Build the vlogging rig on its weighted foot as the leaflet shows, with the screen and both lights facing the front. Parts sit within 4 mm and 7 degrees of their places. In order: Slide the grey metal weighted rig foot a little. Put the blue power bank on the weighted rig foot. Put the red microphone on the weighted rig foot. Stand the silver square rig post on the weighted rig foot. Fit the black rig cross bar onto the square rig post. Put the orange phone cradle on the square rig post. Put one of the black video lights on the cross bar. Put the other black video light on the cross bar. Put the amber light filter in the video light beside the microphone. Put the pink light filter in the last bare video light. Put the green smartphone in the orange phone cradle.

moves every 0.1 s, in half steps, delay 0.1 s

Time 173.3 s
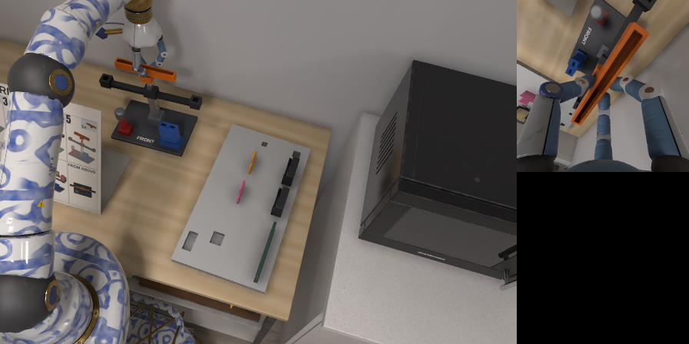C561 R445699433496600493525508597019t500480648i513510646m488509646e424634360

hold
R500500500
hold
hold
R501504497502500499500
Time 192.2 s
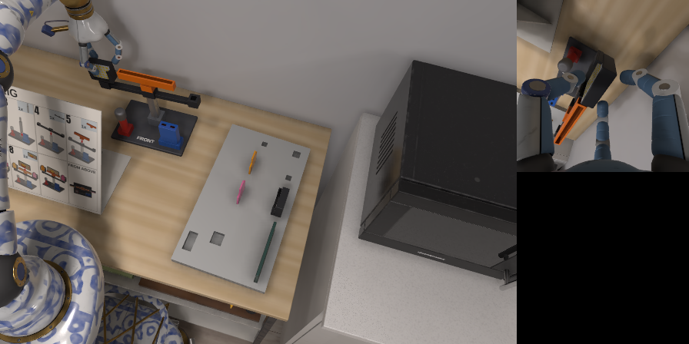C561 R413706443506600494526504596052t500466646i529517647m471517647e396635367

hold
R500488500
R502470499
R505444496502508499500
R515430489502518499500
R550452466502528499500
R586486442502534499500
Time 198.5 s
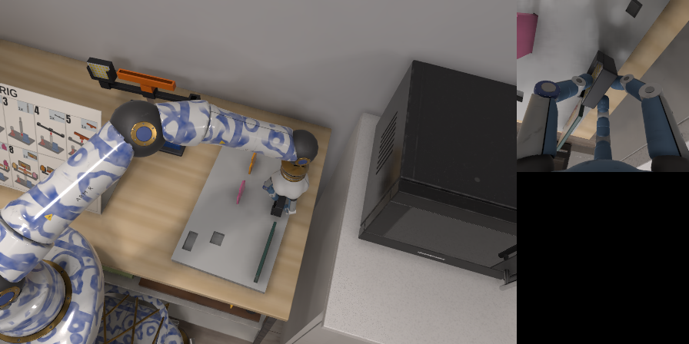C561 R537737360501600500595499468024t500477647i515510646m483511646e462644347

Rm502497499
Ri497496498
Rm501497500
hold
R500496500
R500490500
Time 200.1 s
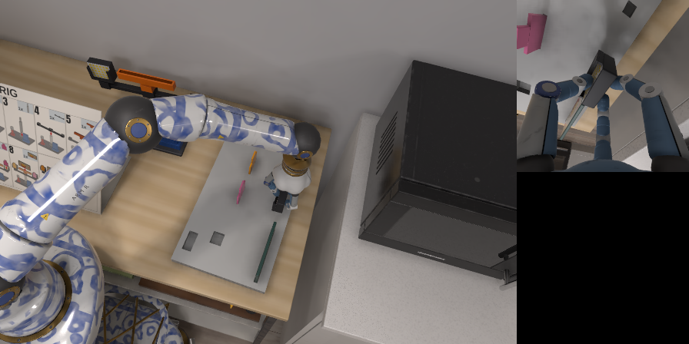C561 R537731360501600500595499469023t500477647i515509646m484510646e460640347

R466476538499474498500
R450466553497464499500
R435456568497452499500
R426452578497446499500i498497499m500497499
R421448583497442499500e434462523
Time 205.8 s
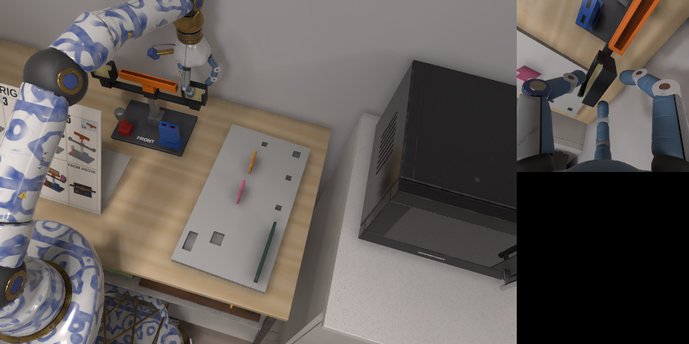C561 R476702426502600496525504597051t500466646i529517646m472517647e428632362

R510436493501464502500t500501500i499499500m502499500
R536452468501438502500t500504499i495497499m505497498
R568484441501420504500t500504500i497498500m504498500
R588504426501410504500t500504500
R595510422501406504500t500504501i497498501m503498501
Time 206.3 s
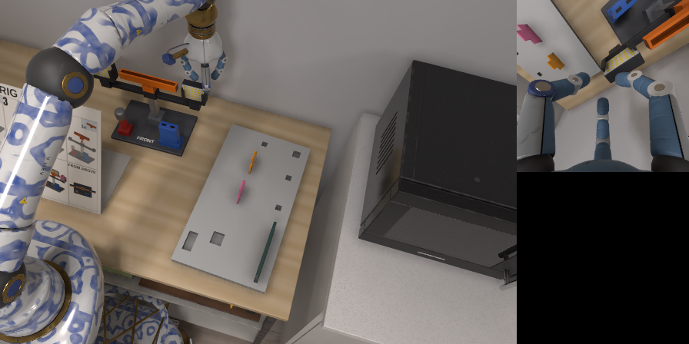C561 R488693416501600498470502595036t500474646i523513646m478513646e436626355

R594510420501406502500t500501500i498499500m502499500
R594512420501408502500t500504499i495497498m505497498
R590522426503412501500t500501500i499499500m501499500
R582538433503420501500t500504499i496498498m504497498e548512472
R556562451502442499500t500500501i501501501m498501501
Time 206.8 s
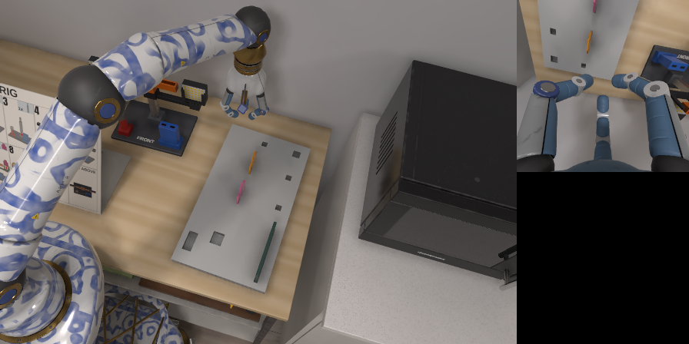C561 R512699397499600500411499545028t500477646i519511646m482510646e451626346

R530582474499468498500
R512592490499486498500
R506590498
R500586500
R500576500
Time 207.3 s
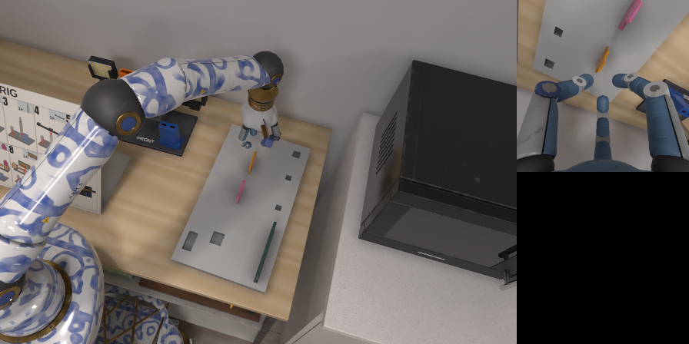C561 R516721394499600499405499531030t500477647i520512646m480511647e455633347

R500558500
R500538500
R498516501
hold
R500500500
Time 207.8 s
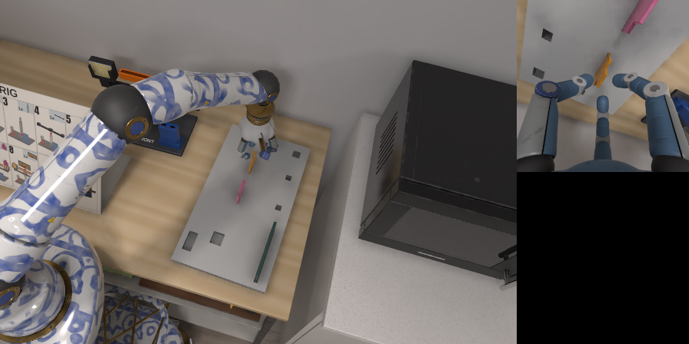C561 R516730394499600500405500531030t500477647i520512646m480511647e456636348

hold
hold
R500504500
R499512503
R499524503
R498532501
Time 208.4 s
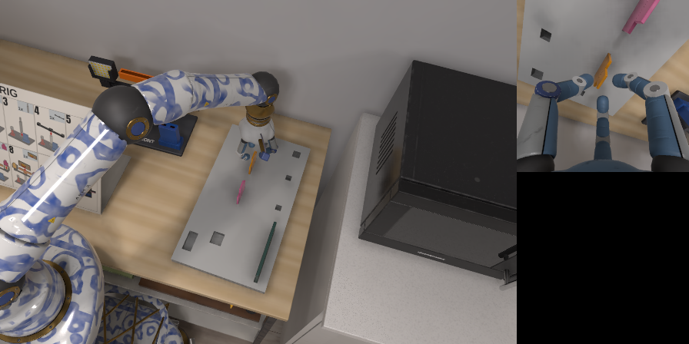C561 R516733394499600500405500531030t500477647i520512646m480511647e457638349

R500530500
R500520500
R500508500
hold
hold
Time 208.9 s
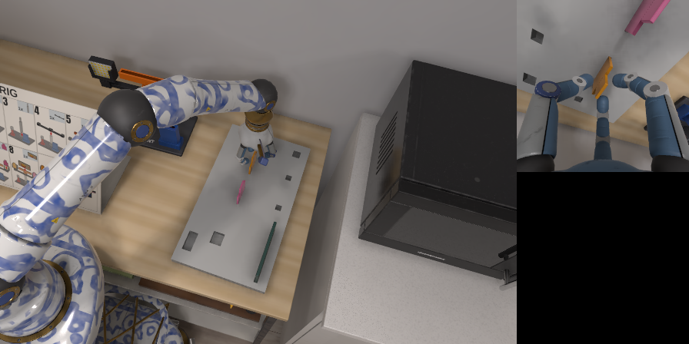C561 R516738394499600500405500531030t500477647i520512646m480511647e457640349

R502500499t500504500i498499500m503499500
Rt500506500i496498500m504498500
Rt500506500m505497500
Rt500506500i496498500m505497500
Rt500506500i496497500m505497500
Rt500506500i496497500m505497500
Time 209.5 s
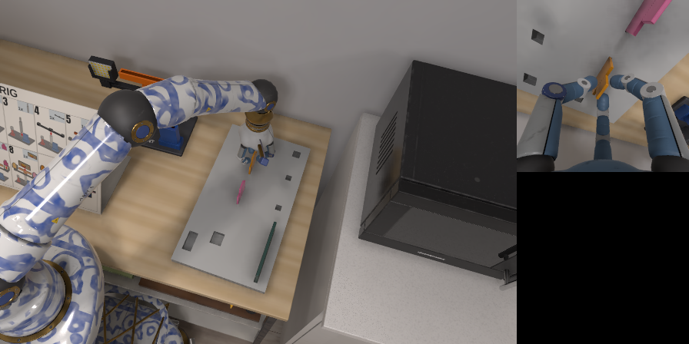C561 R516738394499600500405500531018t500485647i516509647m486508647e458640349

Rt500506500i496497500m505497500
Rt500506500i495498500m505497500
Rt500501499i495497500m501499499
Ri495497500
Ri494496499
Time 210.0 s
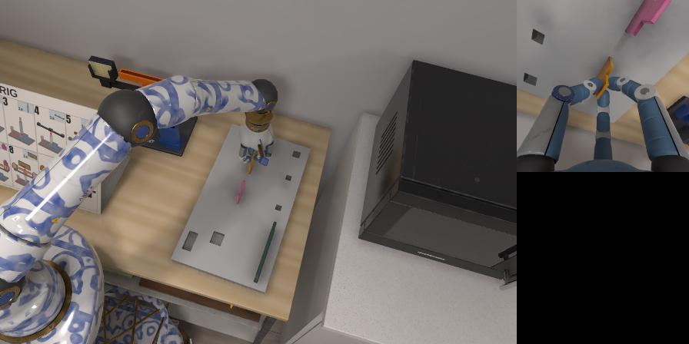C561 R516738394499600500405500531008t500489648i511507648m490507647e458640349

Rt500503499i498498499m502498499
Rt500507497i495496496m506496497
Rt500510495i492494494m510493494
Rt500511495i490493493m511493494
Rt500511495m508493495
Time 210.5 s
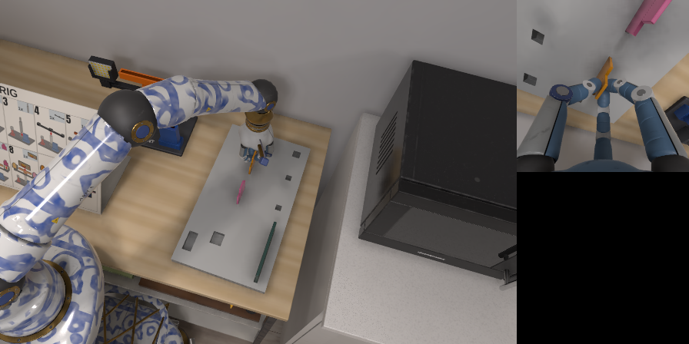C561 R516738394499600500405500531003t500490647i507506646m493506645e458640349

Ri492493495
Rt500510495i493492495
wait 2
R498494501
R498486501i493491495m506492496
R500476500
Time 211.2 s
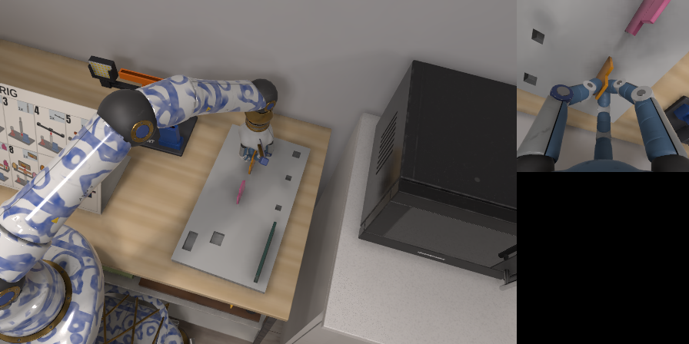C561 R516737394499600500405500531002t500490647i507506646m493506645e457640349

R499470498
R499474498
R500482500i491493494m509493494
R500490500
hold
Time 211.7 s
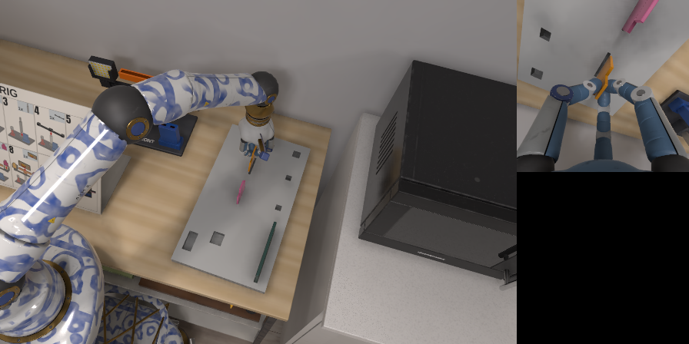C561 R516731394499600500405500531002t500490647i506506646m493506646e456637348

hold
hold
R490496501501504502500
R476488503501510502500
R452476507501518502500
R430464511499526503500e444448509
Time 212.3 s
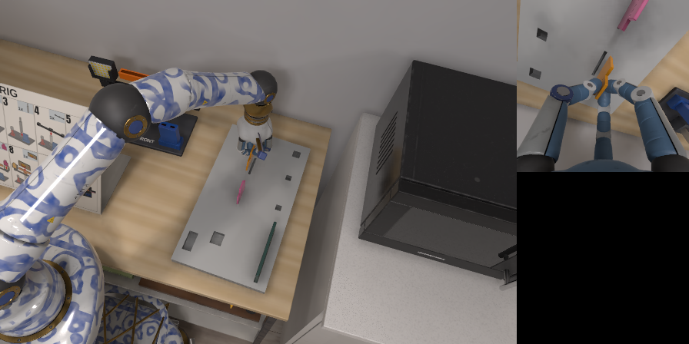C561 R513730394499600500407499536002t500490647i506506646m493506646e453632348

R410454514499534503500
R396450516499540503500
R388446516497542505500
R386444517497544505500
R390446516497542505500
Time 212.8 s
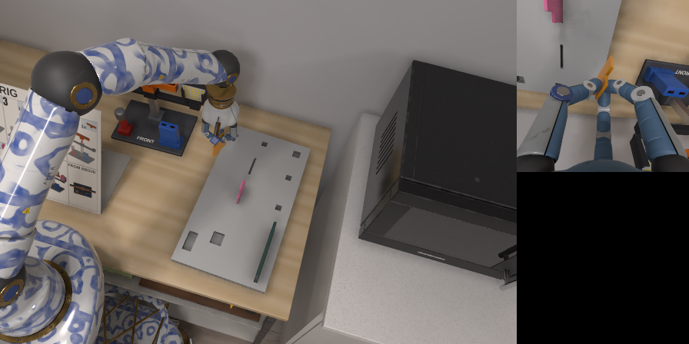C561 R487717398497600500423498564002t500490647i506506646m493506646e434616348

R388446518497542505500
R389444526495544506500e426464492
R390442537495544506500e429474495
R397444547495542504500
R402444556495544504500
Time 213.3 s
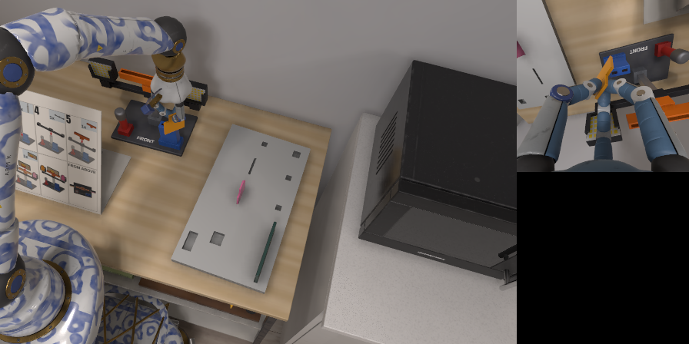C561 R459703404494600500454498589002t500490647i506506646m494506646e415607345

R409446564497544503500
R411446570497542505500
R411446572497542505500
R414448573495542504500
R414446573495542504500
